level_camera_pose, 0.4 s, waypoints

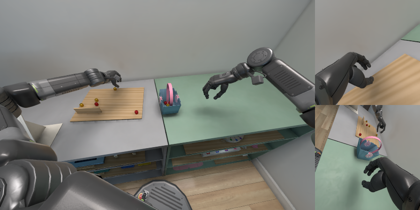R 272 368 404, 0 100 0, -94 0 35, 22, tips 15 28 125, 24 65 125, 6 65 125, -10 40 66, -21 39 60. L -277 417 605, 7 94 35, -5 35 -94, 30, tips 15 -24 125, 24 -69 125, 6 -69 125, -10 -40 66, -21 -39 59. Base. Head 22 44. Camera 509, -1 73 69, 100 2 0
R568592351500600500406500535022t500500500i500500500m500500500r500500500l500500500 L431604401507594535495535406030t500500500i500500500m500500500r500500500l500500500 B500500500 E500500

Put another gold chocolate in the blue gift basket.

Rl499500499 L415610410501598518491518402030
